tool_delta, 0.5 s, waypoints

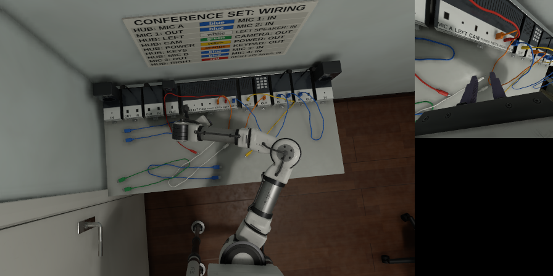R -7 1198 211, 39 89 24, 74 -45 50, 27. Base. Camera 1319, 0 99 13, 100 0 0

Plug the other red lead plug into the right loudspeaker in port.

R500400485504452451500 B500500500
